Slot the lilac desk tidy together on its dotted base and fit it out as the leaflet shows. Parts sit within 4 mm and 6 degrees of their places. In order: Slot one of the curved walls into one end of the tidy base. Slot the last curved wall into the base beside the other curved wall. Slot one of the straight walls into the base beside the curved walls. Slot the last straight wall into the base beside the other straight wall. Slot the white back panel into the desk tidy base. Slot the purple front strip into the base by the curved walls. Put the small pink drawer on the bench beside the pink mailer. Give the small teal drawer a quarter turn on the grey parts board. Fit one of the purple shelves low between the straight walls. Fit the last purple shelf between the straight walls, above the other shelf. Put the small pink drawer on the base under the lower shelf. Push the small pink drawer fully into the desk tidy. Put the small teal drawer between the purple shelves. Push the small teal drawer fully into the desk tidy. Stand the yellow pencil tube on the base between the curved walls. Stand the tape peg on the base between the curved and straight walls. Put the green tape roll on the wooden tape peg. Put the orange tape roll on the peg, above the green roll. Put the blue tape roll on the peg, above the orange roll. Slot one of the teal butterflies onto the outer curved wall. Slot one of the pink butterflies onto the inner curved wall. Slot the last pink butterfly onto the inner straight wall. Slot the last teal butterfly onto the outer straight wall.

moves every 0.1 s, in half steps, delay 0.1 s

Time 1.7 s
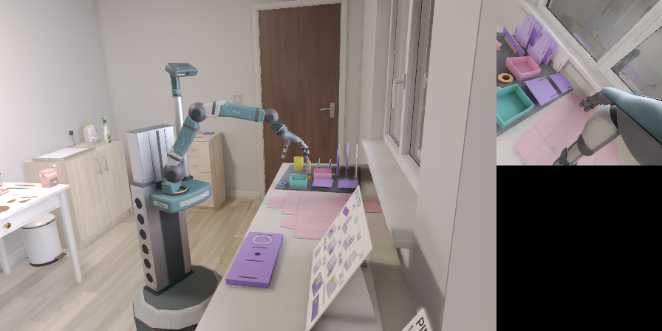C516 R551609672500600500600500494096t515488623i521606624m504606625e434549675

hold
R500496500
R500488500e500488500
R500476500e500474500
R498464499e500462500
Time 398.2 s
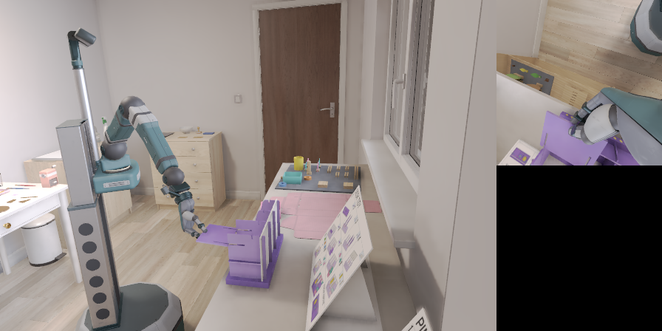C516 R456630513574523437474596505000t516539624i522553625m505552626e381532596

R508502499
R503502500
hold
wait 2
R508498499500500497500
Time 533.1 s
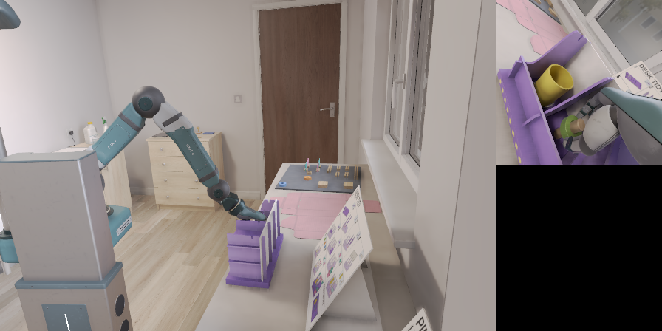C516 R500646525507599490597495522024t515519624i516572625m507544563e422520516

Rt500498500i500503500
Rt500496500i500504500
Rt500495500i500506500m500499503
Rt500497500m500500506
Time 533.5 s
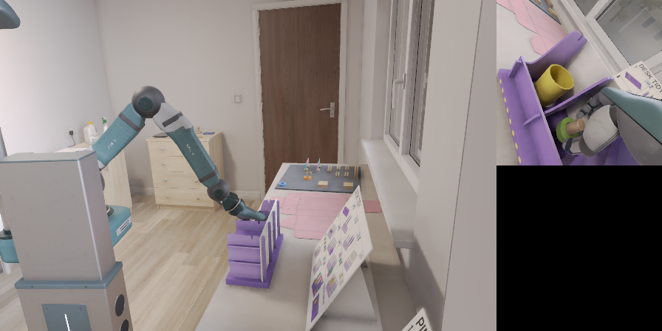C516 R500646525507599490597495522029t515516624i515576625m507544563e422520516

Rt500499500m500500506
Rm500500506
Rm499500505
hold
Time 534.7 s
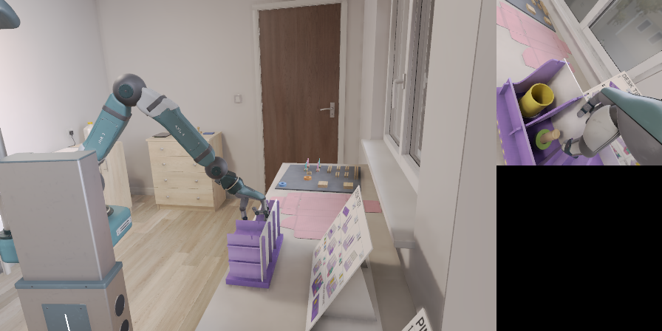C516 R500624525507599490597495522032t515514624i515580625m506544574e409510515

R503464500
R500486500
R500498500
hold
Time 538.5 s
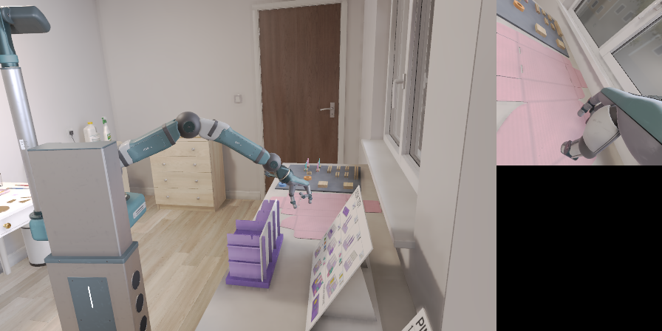C516 R550639592514599491592491538036t515512624i515582625m506544574e442546564

B564499494
B566499494
B569500495
B570500496
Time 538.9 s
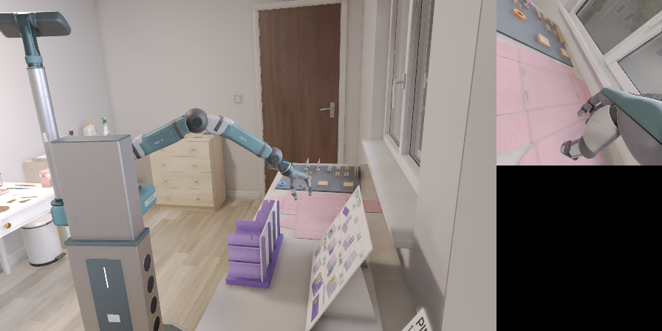C516 R554639615514599491593491536036t515512624i515582625m506544574e446546590

B571499493
B572499492
B573500495
B573500495
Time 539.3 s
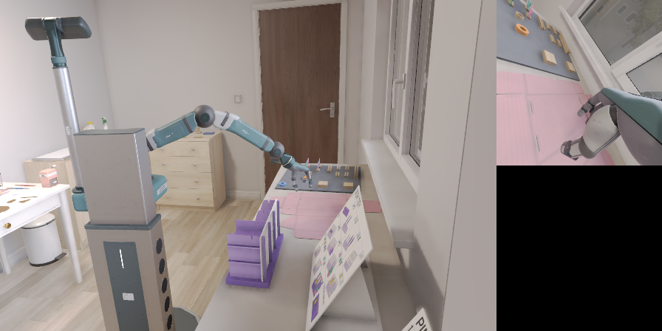C516 R558639643513599491594491534036t515512624i515582625m506544574e450546620

B573499493
B572499493
B570500495
B569500495
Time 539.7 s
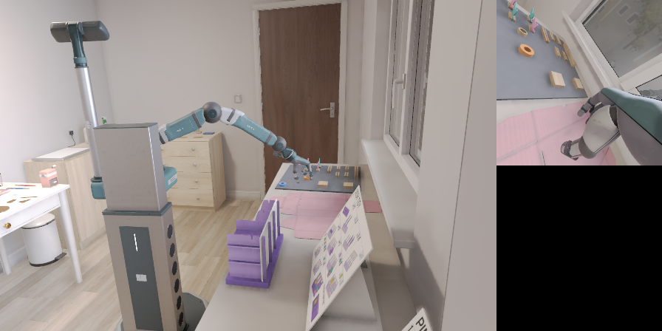C516 R563639671513599490594491532036t515512624i515582625m506544574e455546650

B567499493
B563499494
B560500496
B557500497
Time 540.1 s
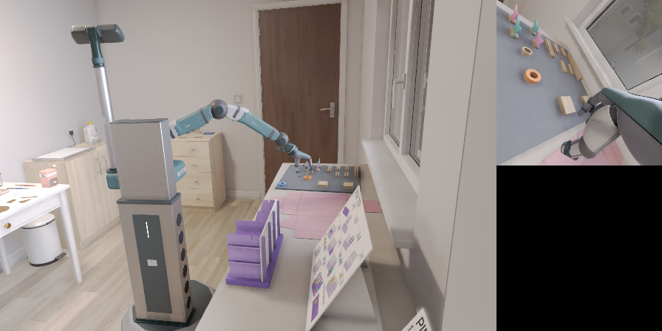C516 R569639697513599490595491530036t515512624i515582625m506544574e460546678

B553500495
B549500495
B545500495
B540500496
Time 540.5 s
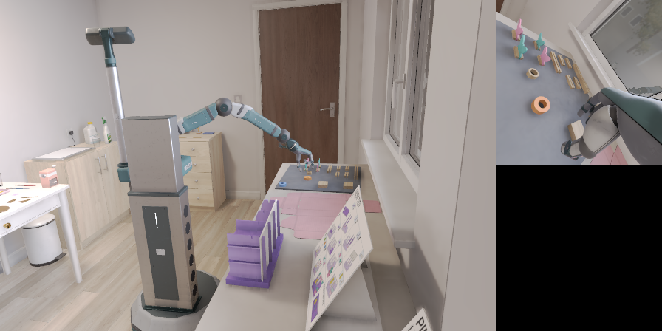C516 R573639718513599490595491529036t515512624i515582625m506544574e464546700

B534500497
B529500497
B524500497
B519500498
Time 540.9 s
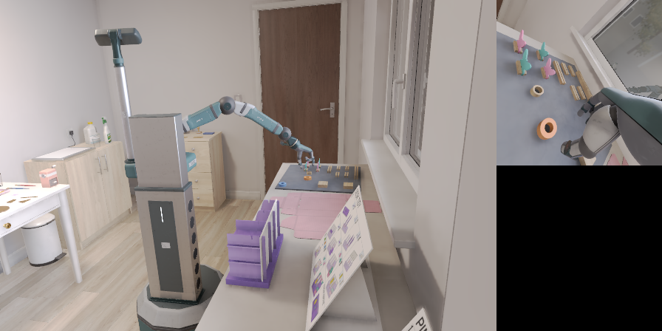C516 R577639731513599490595491528036t515512624i515582625m506544574e467546715

B513500499
B507500500
hold
hold
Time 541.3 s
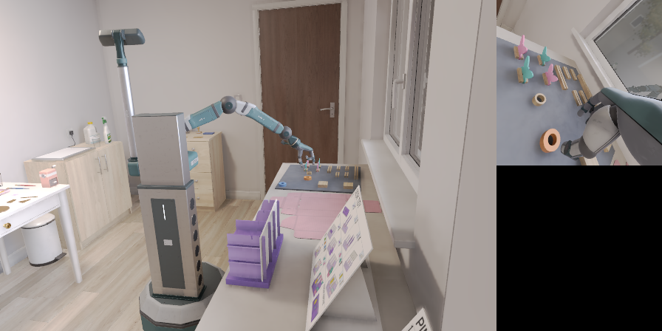C516 R578639737513599490596491528036t515512624i515582625m506544574e468546721

hold
hold
R498524496
R499550492
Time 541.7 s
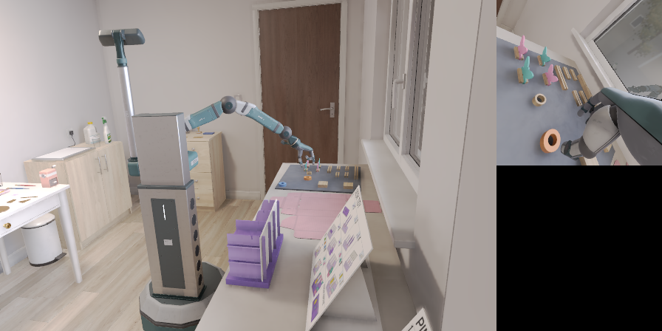C516 R578639737513599490596491528036t515512624i515582625m506544574e468546721

R499562492
R499562494
R498556496
R500546497
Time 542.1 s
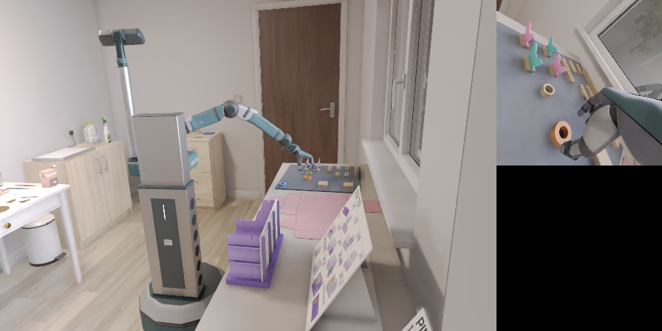C516 R577651735512599489596491528036t515512624i515582625m506544574e471553721

R500526500
R500510500500500500500
hold
Rt500506500i500495500
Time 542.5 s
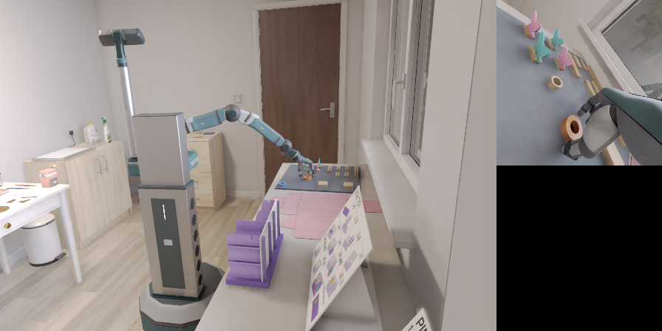C516 R578658735513599489596491528036t515512624i515582625m506544574e473557721

hold
Ri500495500
Rt500504500i500495500
Rt500504500i500495500
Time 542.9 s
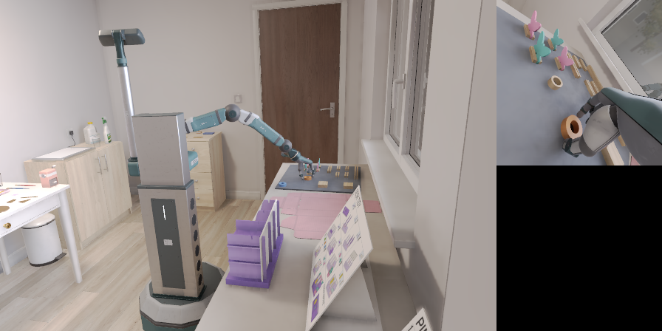C516 R578658735513599489596491528029t515517624i515578625m506544574e473557721

Rt500504500i500495500
Rt500500499i500499500
Rt500505499i500494499
Rt501510498i501490498m500500497
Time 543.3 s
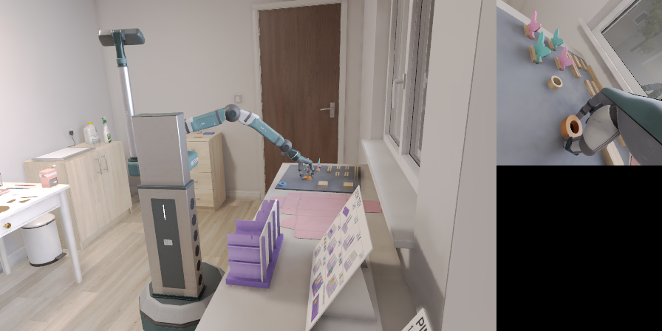C516 R578658735513599489596491528025t515519624i515574626m506544574e473557721

Rt501513498i501487497
Rm500500497
Rt501514498i502487498m500500497
Ri502488498m500500497
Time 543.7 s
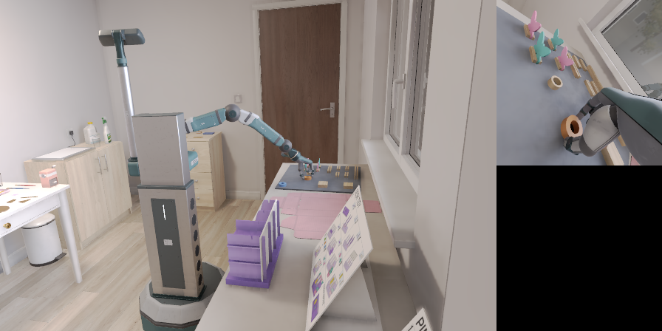C516 R578658735513599489596491528023t515520624i515572625m507544570e473557721

Rm500500497
Rt501513498m500500497
R498496499
R496482499m500500497
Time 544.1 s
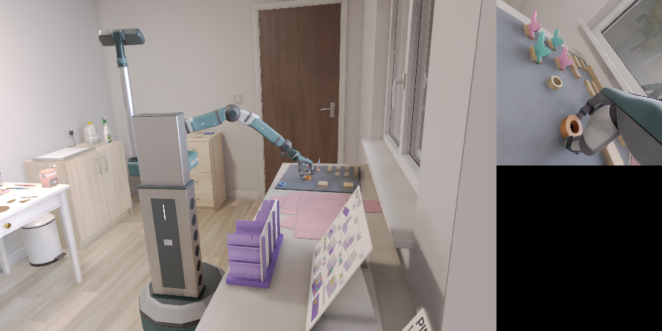C516 R577658735513599489596491528023t515520624i516573625m507544566e473557721

R488464499
R472446495
R457436492m500501498
R446428489
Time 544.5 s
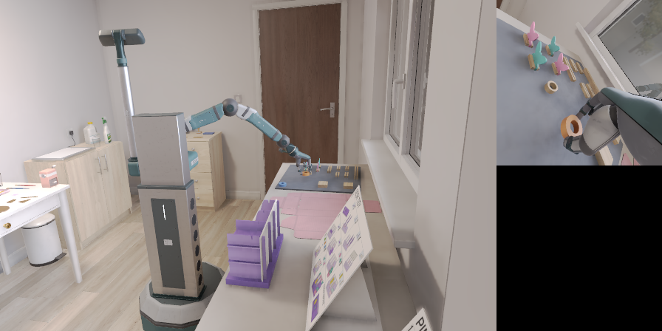C516 R573649734513599489596490528023t515520624i516573625m507544564e470550720

R443424487500502500500
R442422486
R439420486
R439420486
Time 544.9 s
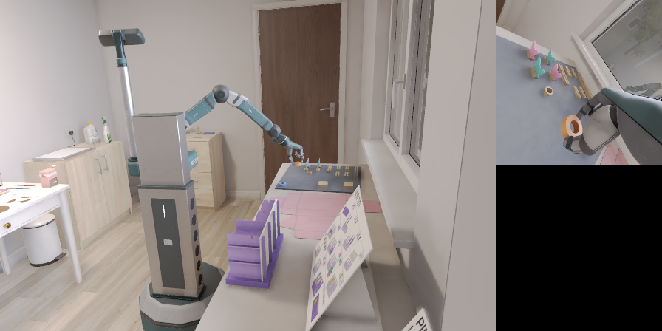C516 R561632732514598489596489527023t515520624i516573625m507545563e459531718

R440422487
R442424486500502503500
R443428487
R454440489
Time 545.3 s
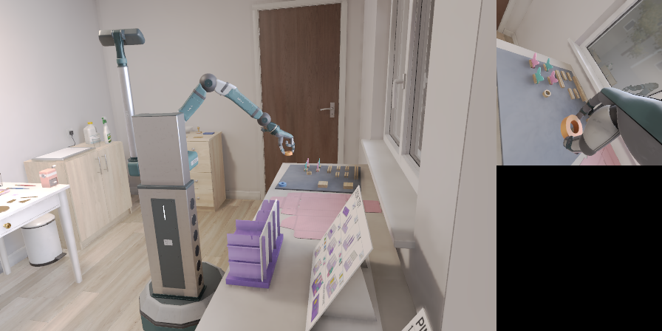C516 R547615729513599489596490526023t515520624i516573625m507545562e445516716

R467456491
R483476496
hold
hold
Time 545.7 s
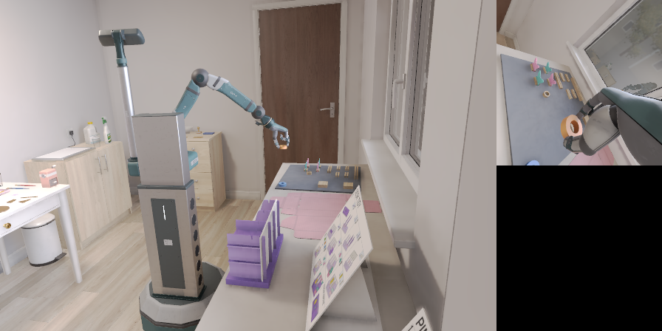C516 R541607728513599489596490526023t515520624i516573625m507545562e435509715

hold
B499500500
B495500500
B489500500
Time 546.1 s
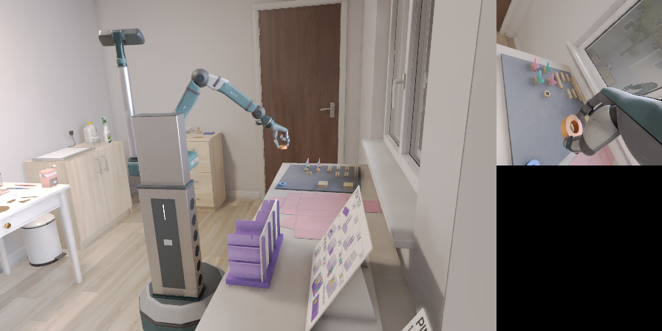C516 R541607728513599489596491526023t515520624i516573625m507545562e435509715

B484500500
B478500500
B472500501
B467500501
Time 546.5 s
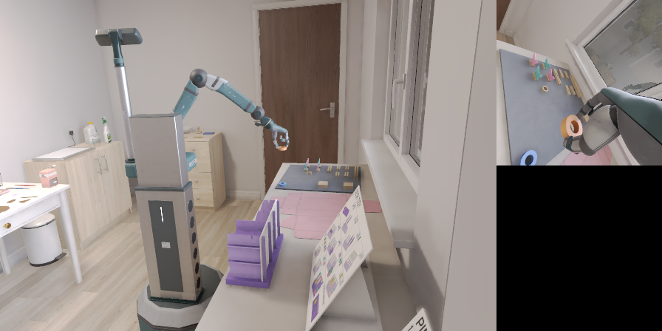C516 R540607720513599489596491526023t515520624i516573625m507545562e434509708

B463500501
B458500501
B453500501
B448500501
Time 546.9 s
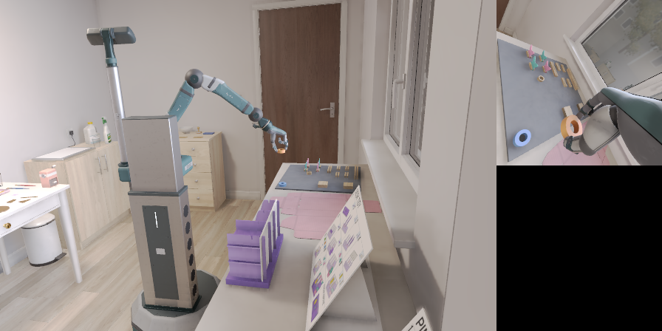C516 R537607703513599489596491526023t515520624i516573625m507545562e431509693

B445500501
B441500501
B438500501
B436500501
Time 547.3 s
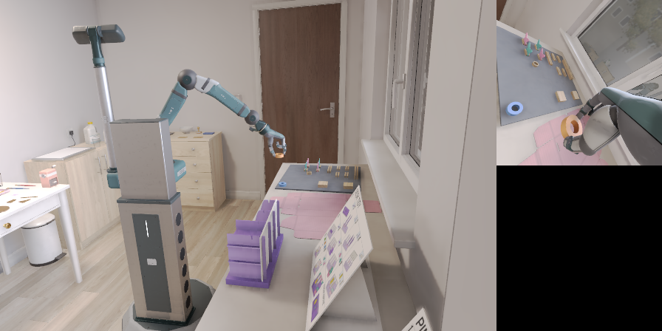C516 R532607679513599489596491526023t515520624i516573625m507545562e426509669

B433500501
B431500501
B429500501
B428500501
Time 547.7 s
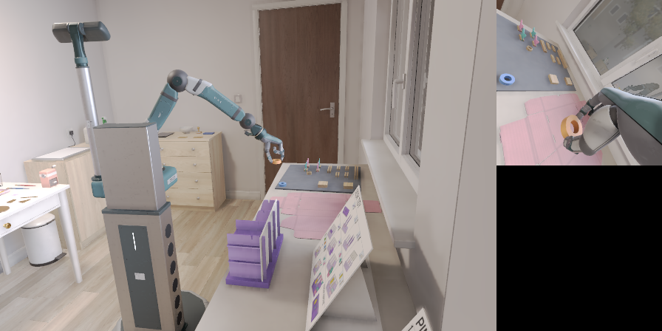C516 R526607650513599489596491527023t515520624i516573625m507545562e421509640

R500500500 B427500501
B427500502
B426500502
B427500501
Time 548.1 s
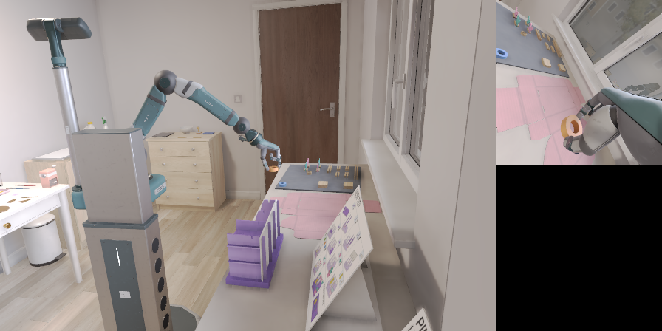C516 R520607619513599489596491527023t515520624i516573625m507545562e415509609

B428500501
B430500501
B432500501
B434500501
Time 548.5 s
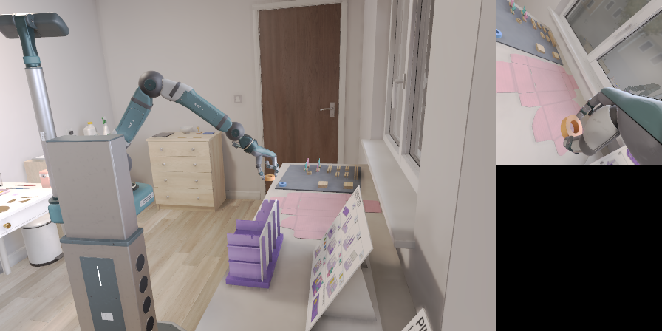C516 R515607588513599489596491527023t515520624i516573625m507545562e409509578

B436500502
B439500502
B442500501
R500500500500500500500 B446500501
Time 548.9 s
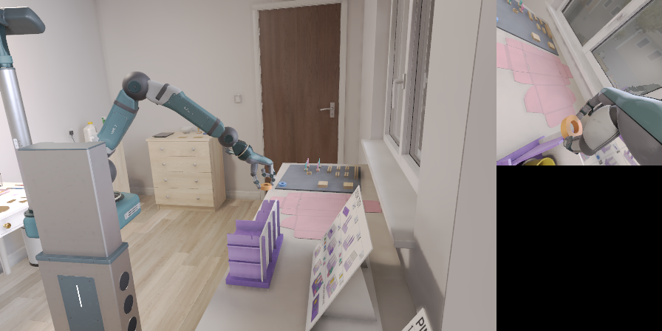C516 R510607562513599489596491528023t515520624i516573625m507545562e404509550

B451500501
B456500501
B460500500
B465500500
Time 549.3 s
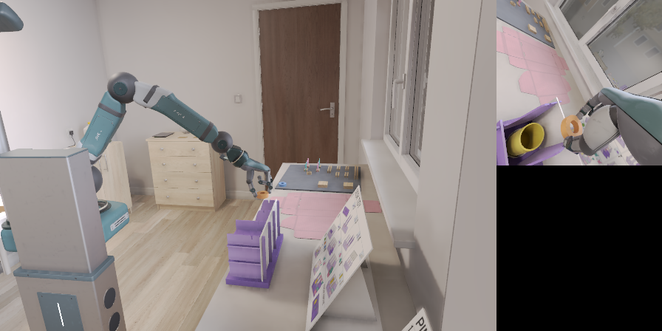C516 R507607543513599489596491528023t515520624i516573625m507545562e400509529

B469500500
B474500501
B480500501
B487500500
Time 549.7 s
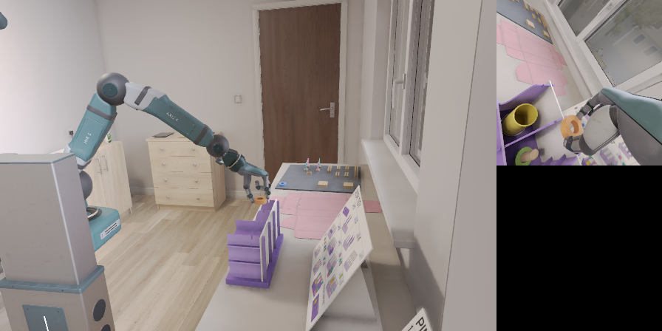C516 R504607530513599489596491528023t515520624i516573625m507545562e398509515

B492500500
hold
hold
hold
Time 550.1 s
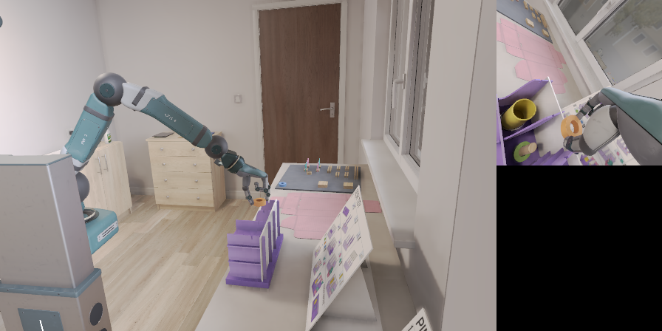C516 R503607526513599489596491528023t515520624i516573625m507545562e397509511

R491524499501502506500
R482548494503504510500
R483564496503504507500
R490572497502504504500
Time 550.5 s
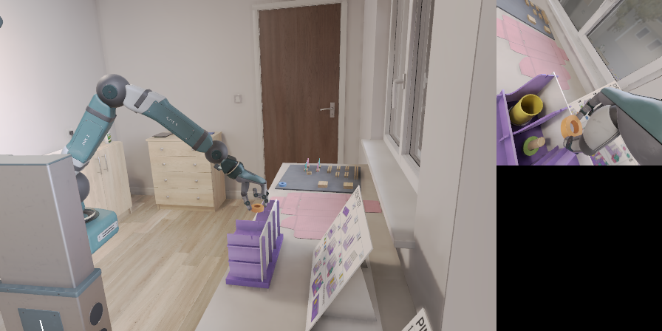C516 R501614525509599490596494526023t515520624i516573625m507545562e399510511

R496576499500502503500
R498574499t502513497
R498568499
R500554500
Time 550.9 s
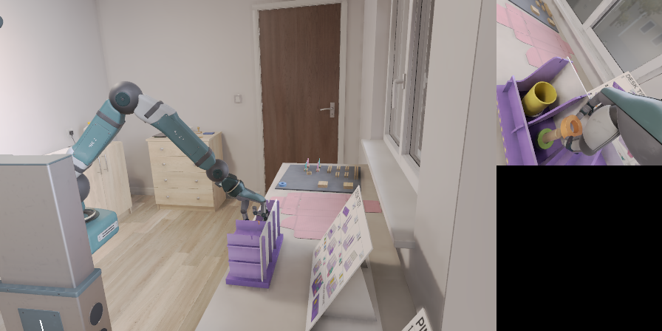C516 R500631525507599491597496525023t515520624i516573625m507545562e407516512

R500532500
hold
hold
hold
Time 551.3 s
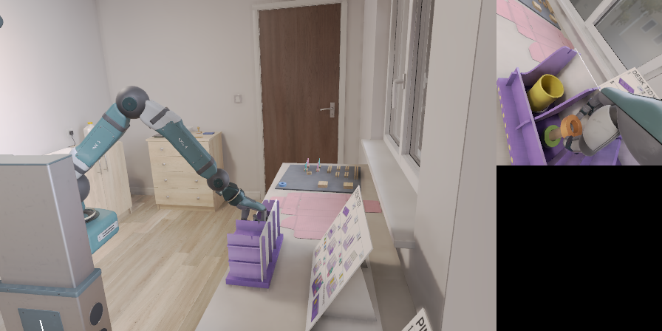C516 R500636525507599491597496525023t516520624i516573625m507545562e411519512

hold
R499504502
R497508500498498499500
R497510500
R500510500
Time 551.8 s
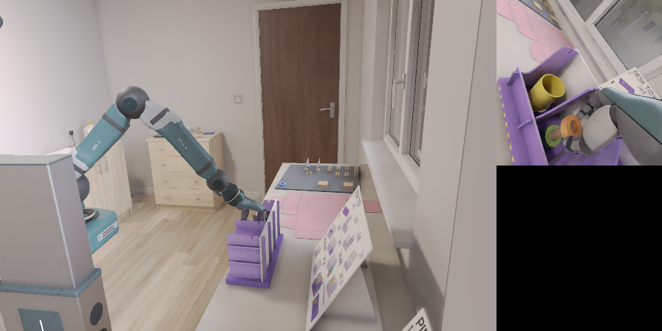C516 R500637525507599490597496526023t516520624i516573625m507545562e412520513

hold
R500502500
hold
hold
R500510500
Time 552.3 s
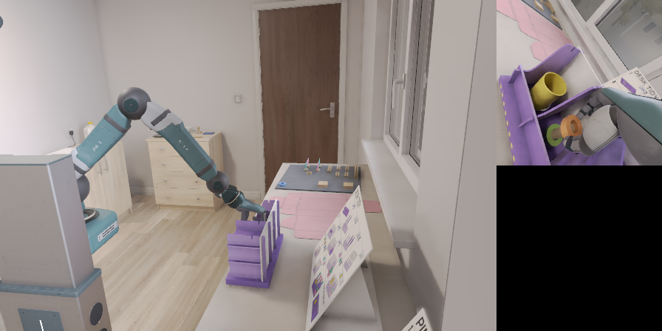C516 R500639525507599490596495526023t516520624i516573625m507545562e412520513

R500520500
R500524500
R500522500
R500522500
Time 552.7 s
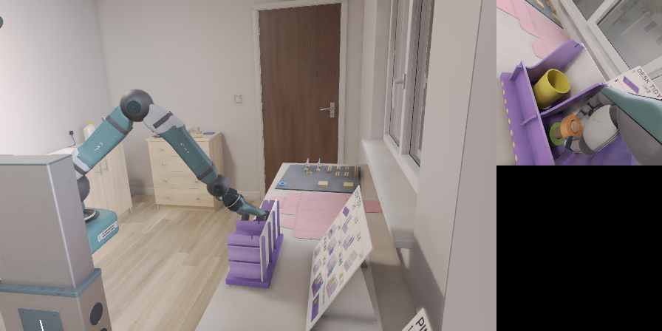C516 R500642525507599490597495526023t516520624i516573625m507545562e414522513

R500520500
R500512500
hold
hold
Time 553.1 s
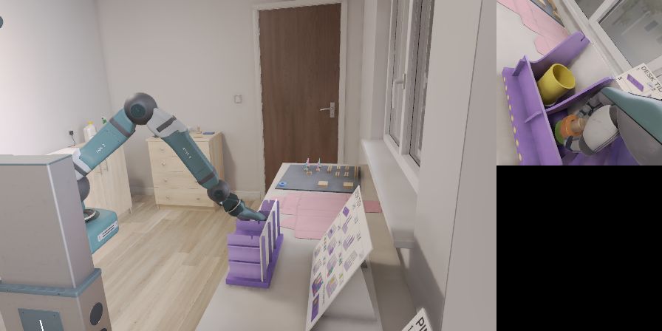C516 R500646525507599490597495526023t516520624i516573625m507545562e416525513

Rt500510498i500490498
Rt500503500i500497500
Rt500499500i500501500
Rt500497500i501503500
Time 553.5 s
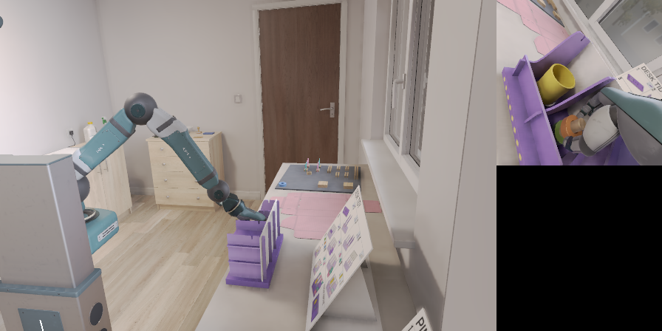C516 R500646525507599490596495526025t516519624i515573626m507545562e416524513

Rt500495500i500505500
Ri500504500
Rm500499504
Rt500499500m500498507
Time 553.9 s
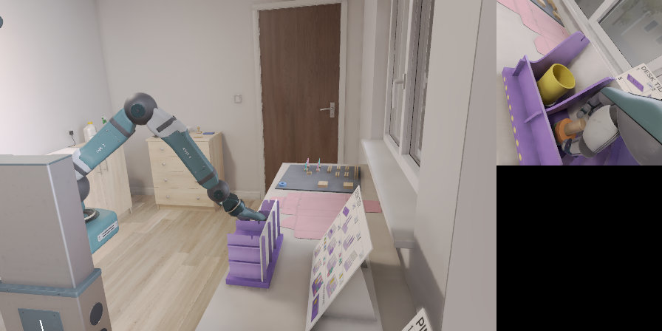C516 R500646525507599490596495526032t516515624i515578626m507545563e416524513

Rm500499508
Rm500500506
R499498502m500501504
R499480502m500500503
